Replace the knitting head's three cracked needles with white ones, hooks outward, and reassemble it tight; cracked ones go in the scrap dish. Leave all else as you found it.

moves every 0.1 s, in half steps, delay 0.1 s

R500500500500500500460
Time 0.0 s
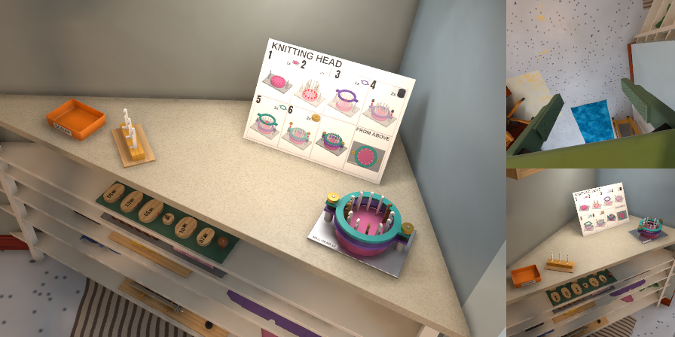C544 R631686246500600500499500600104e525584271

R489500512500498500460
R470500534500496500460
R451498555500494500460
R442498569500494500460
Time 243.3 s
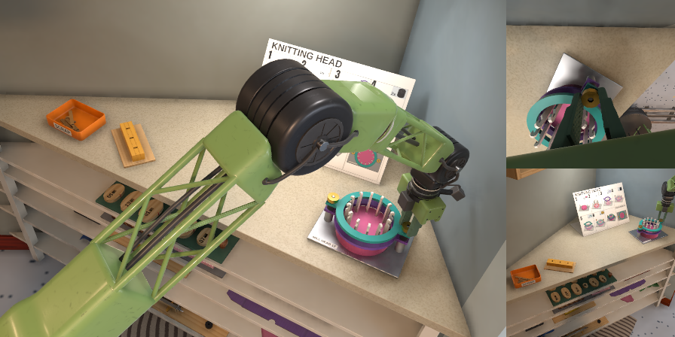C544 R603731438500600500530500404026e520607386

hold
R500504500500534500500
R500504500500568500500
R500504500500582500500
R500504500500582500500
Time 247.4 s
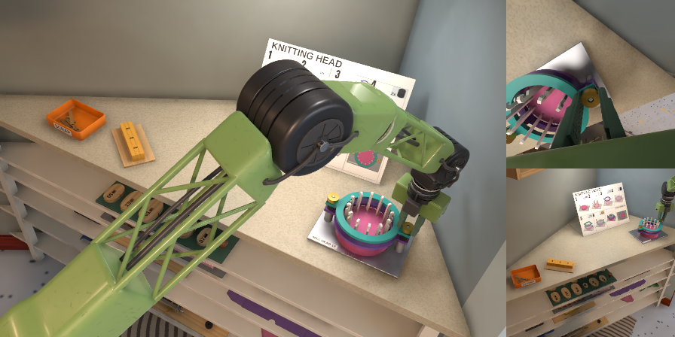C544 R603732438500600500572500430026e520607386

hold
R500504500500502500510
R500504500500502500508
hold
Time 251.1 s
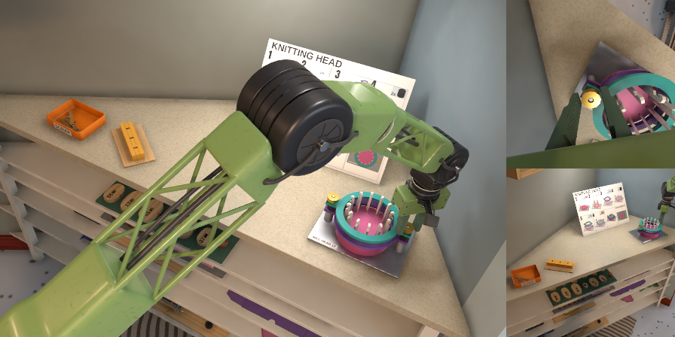C544 R603732438500600500406500467034e520607386

R499498502500420500500
R500500500500420500500
R500500500500420500500
R500500500500420500500
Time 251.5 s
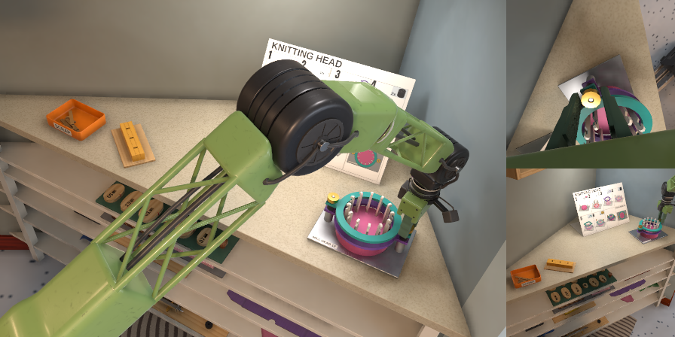C544 R603732438500600500441500419034e520607386

R500500500500422500500
R500500500500434500481
R500500500500464500500
hold
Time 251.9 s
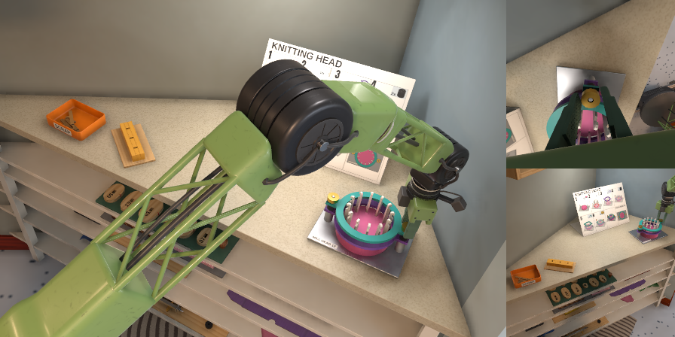C544 R603732438500600500494500400034e520607386

hold
R500500500500500500500
hold
hold
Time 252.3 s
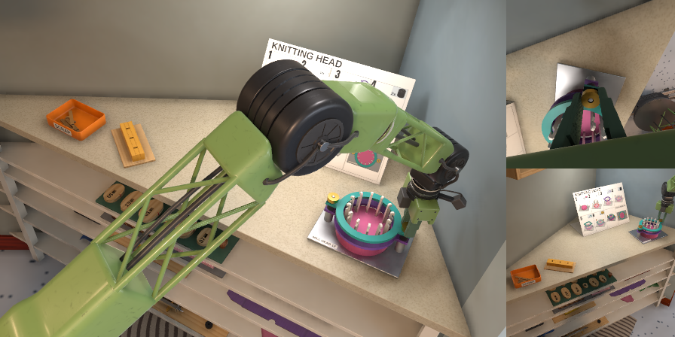C544 R603732438500600500498500400026e520607386

hold
R500498500500534500500
R500498500500568500500
R500498500500578500500
R500500500500580500500
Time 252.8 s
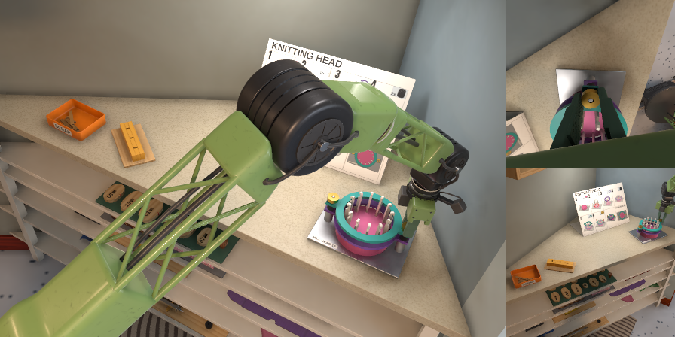C544 R603732438500600500474500403026e520607386

R500500500500580500500
R500500500500580500500
R500500500500580500500
R500500500500580500500
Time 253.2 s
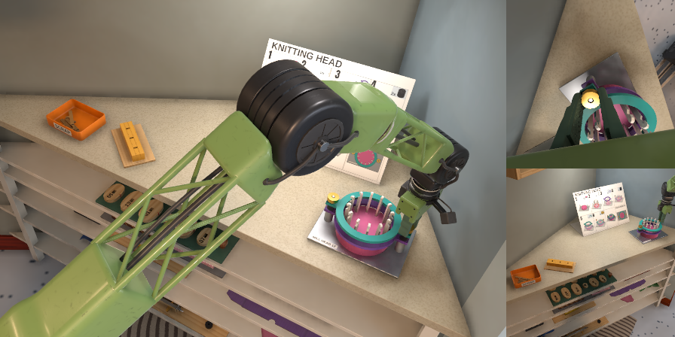C544 R603732438500600500424500435026e520607386

R500500500500580500500
R502498501500580500500
R502498501500580500500
R502498501500580500500
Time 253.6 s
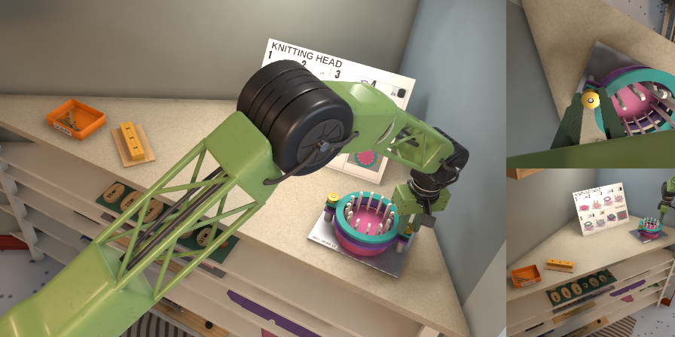C544 R603732438500600500401500490026e520607386

R502498501500580500500
R502498501501580498500
R502498501501580498500
R502498501501580498500
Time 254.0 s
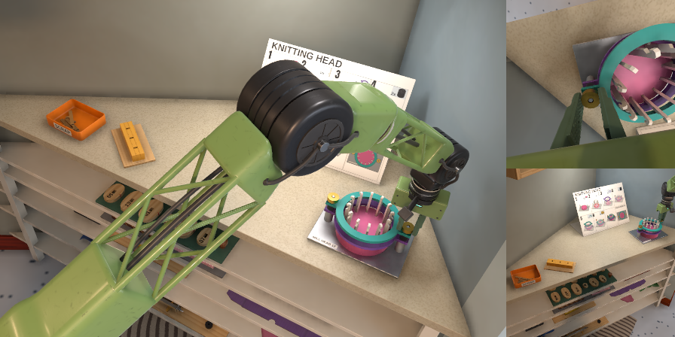C544 R603732438500600500412500548026e520607386

R502498501501580498500
R502498501500580500500
R502498501500580500500
R502498501501580498500
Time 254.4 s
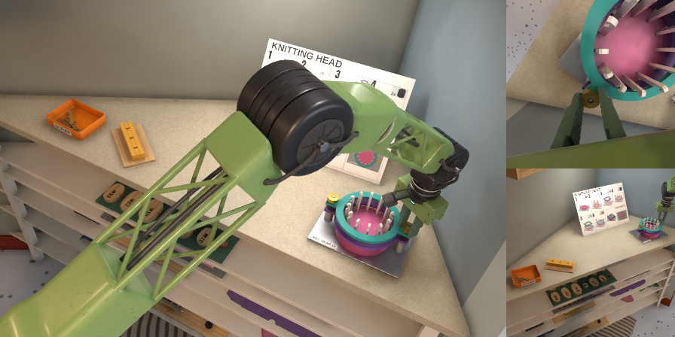C544 R603732438500600500455500589026e520607386

R503498499501580498500
R503500499500580500500
R503500499500580500500
R502500501500580500500
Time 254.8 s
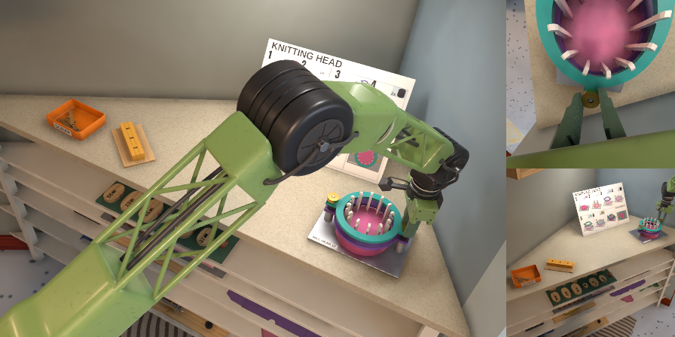C544 R603732438500600500514500599026e520607386

R503500499500580500500
R503498499500580500500
R503498499498580499500
R503498499498580499500
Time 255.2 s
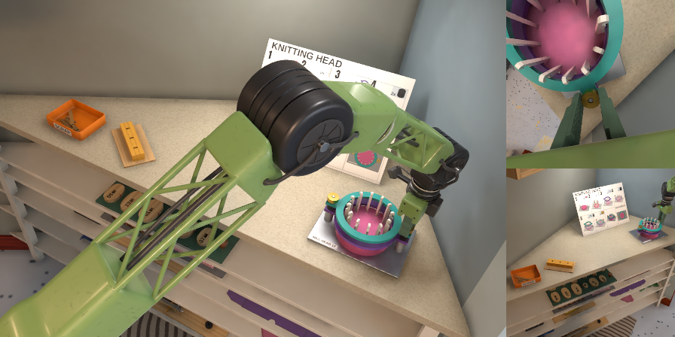C544 R603732438500600500568500574026e520607386

R503498499500580500500
R503498499500580500500
R501498498500580500500
R501498498500580500500
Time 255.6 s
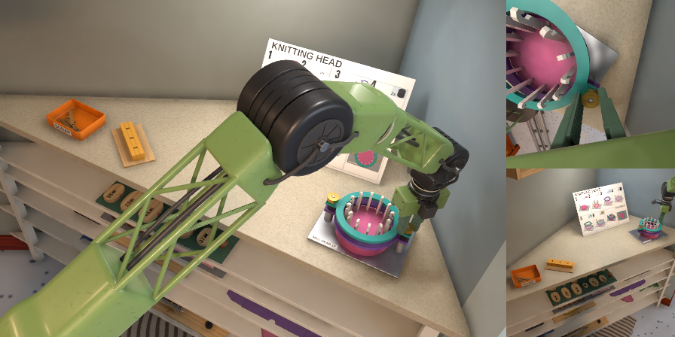C544 R603732438500600500598500522026e520607386

R501498498500580500500
R501498498500580500500
R501498498500580500500
R501498498500580500500
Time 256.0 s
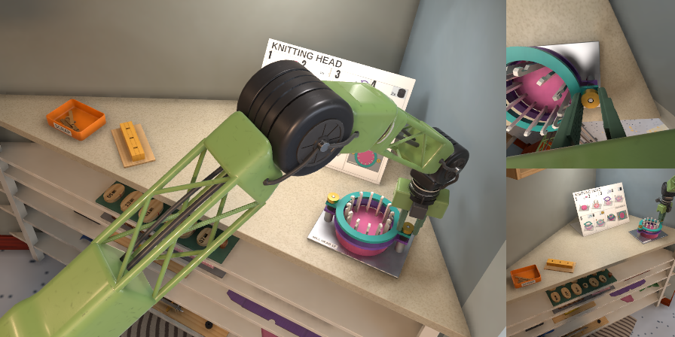C544 R603732438500600500593500463026e520607386

R501498498500558500500
R501498498500526500500
hold
hold
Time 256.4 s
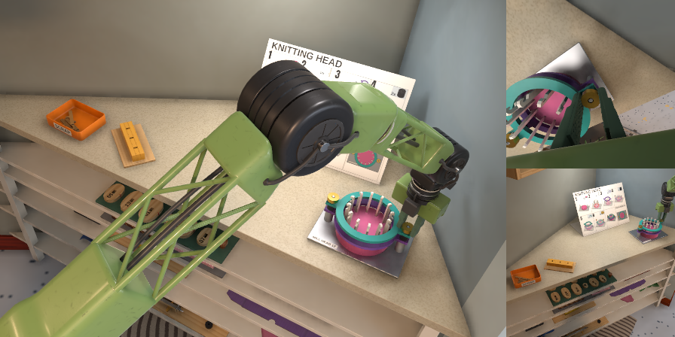C544 R603732438500600500570500428026e520607386

R501498498500500500510
R501498498500500500508
hold
hold
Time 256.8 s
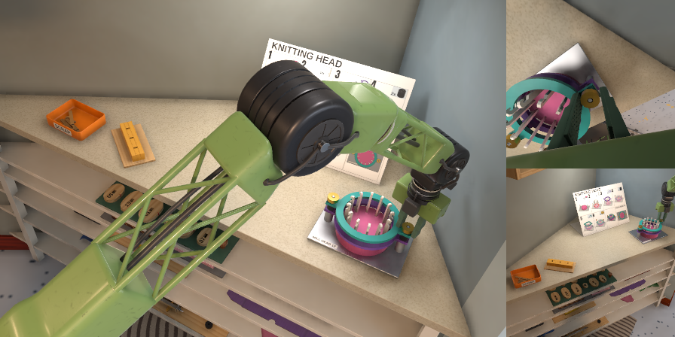C544 R603732438500600500569500428034e520607386

R499502502500492500500
R500502500500462500500
R500500500500432500500
R500500500500420500500
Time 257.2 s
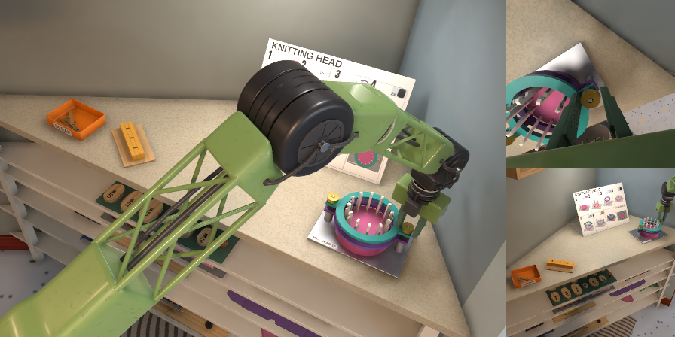C544 R603732438500600500578500437034e520607386

R500500500500420500500
R500500500500420500500
R500500500500418500500
R500500500500418500500
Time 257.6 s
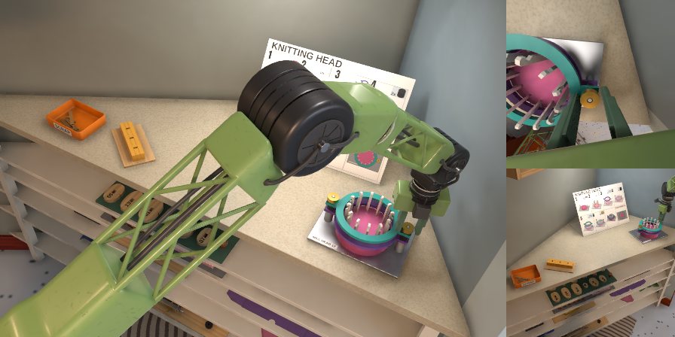C544 R603732438500600500600500492034e520607386

R500500500500420500500
R500500500500420500500
R500500500500420500500
R500500500500418500500
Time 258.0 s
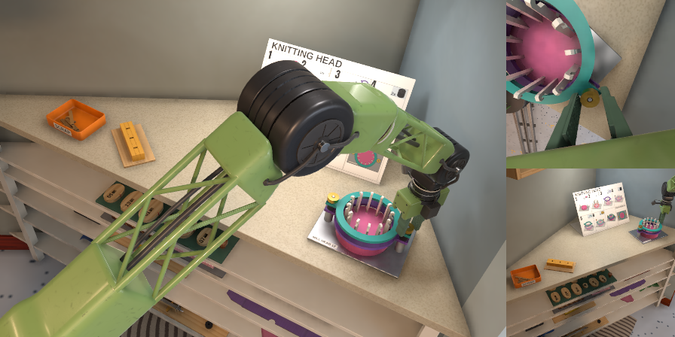C544 R603732438500600500586500551034e520607386

R500500500500418500500
R500500500500420500500
R500500500500420500500
R500498500500420500500
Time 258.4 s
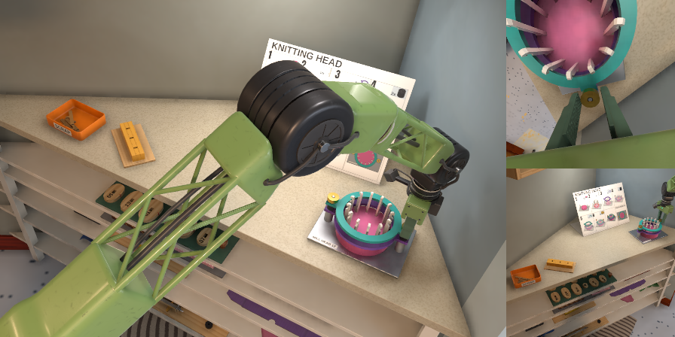C544 R603732438500600500541500591034e520607386

R500500500500418500500
R500500500500418500500
R500500500500420500500
R500500500500420500500
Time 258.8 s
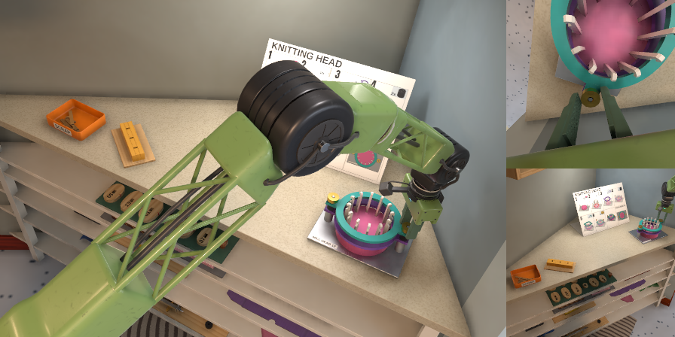C544 R603732438500600500481500598034e520607386

R500500500500420500500
R500500500500418500500
R500500500498418499500
R500500500498420499500
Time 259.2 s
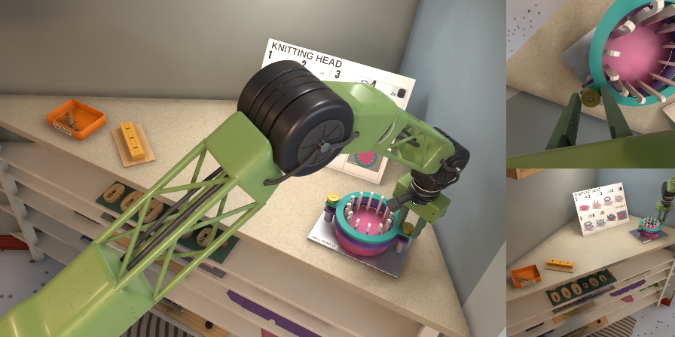C544 R603732438500600500428500570034e520607386

R498500499500420500500
R500500500500418500500
R500500500500418500500
R500500500500420500500
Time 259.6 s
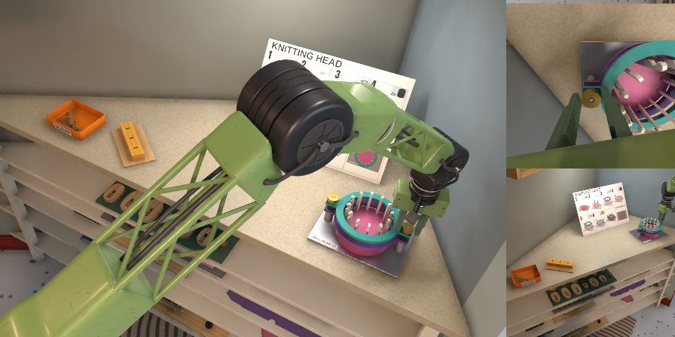C544 R603732438500600500401500516034e520607386

R500500500500420500500
R500500500500420500500
R500500500500420500500
R500500500500432500481
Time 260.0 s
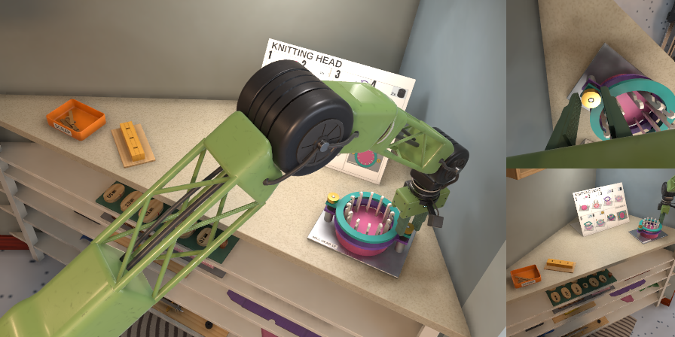C544 R603732438500600500410500456034e520607386

R500500500500462500500
hold
hold
hold
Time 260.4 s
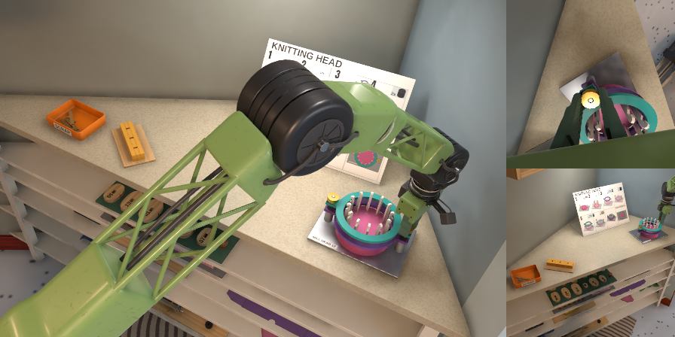C544 R603732438500600500428500430026e520607386

hold
R500500500500512500500
R500500500500544500500
R500500500500570500500
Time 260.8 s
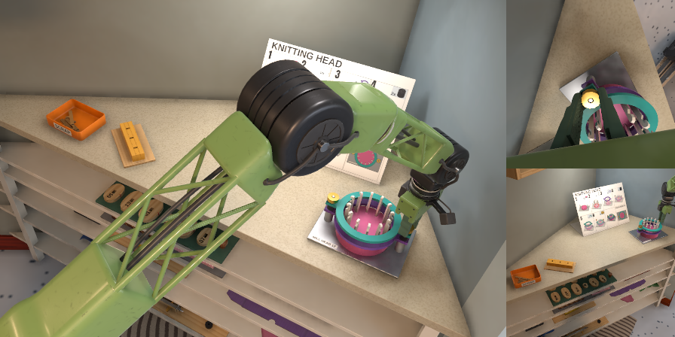C544 R603732438500600500426500433026e520607386

R500500500500580500500
R500500500500582500500
R502500501500582500500
R502500501500580500500
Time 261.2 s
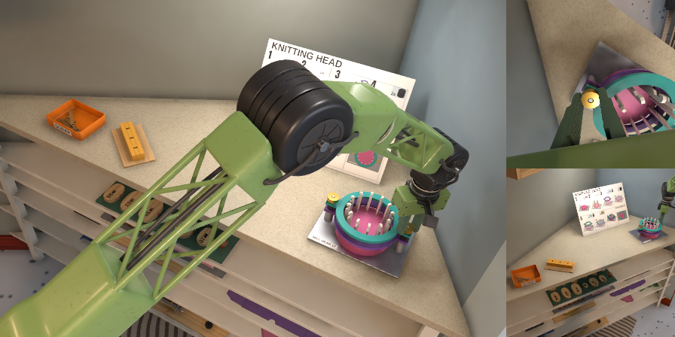C544 R603732438500600500401500483026e520607386

R502500501500580500500
R502500501500582500500
R502500501500582500500
R502500501500580500500
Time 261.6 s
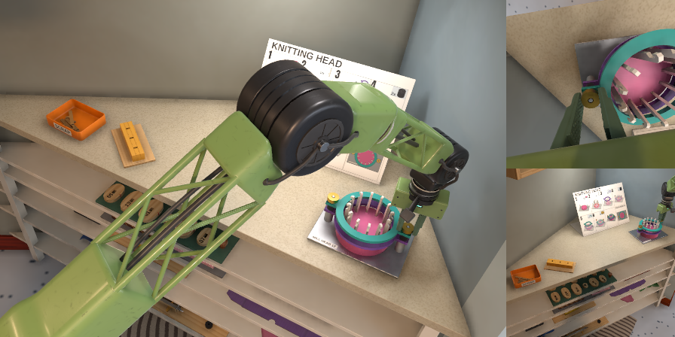C544 R603732438500600500410500543026e520607386

R502500501500580500500
R502500501500582500500
R502500501500582500500
R502500501500580500500
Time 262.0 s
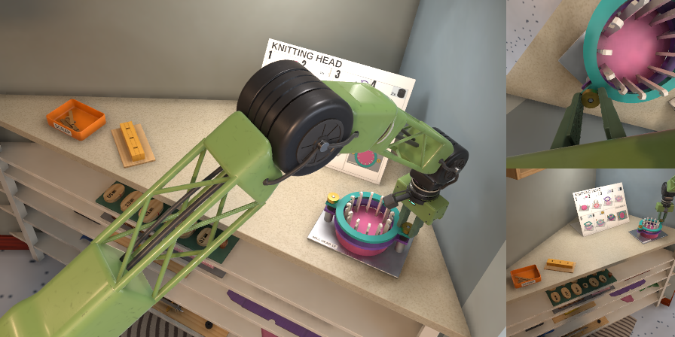C544 R603732438500600500451500587026e520607386

R502500501500580500500
R503500499500582500500
R503500499500582500500
R503500499500582500500
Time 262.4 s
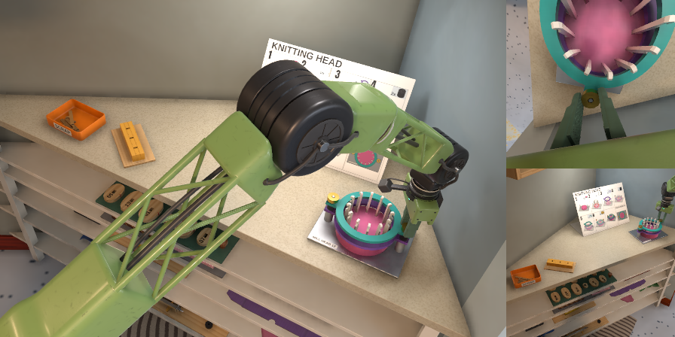C544 R603732438500600500509500600026e520607386

R503500499500580500500
R503500499500580500500
R503500499500582500500
R503500499500582500500
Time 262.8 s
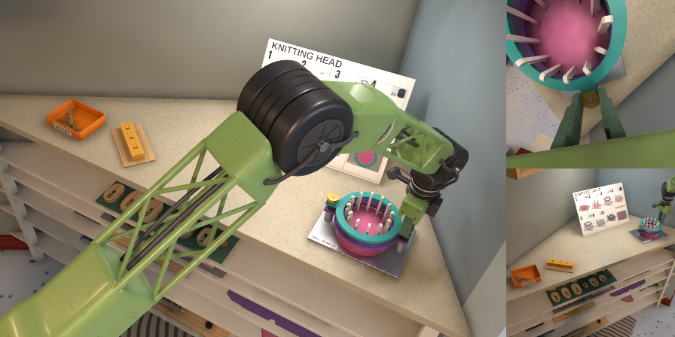C544 R603732438500600500565500576026e520607386

R503500499500580500500
R503500499500580500500
R501500498500582500500
R501500498500582500500
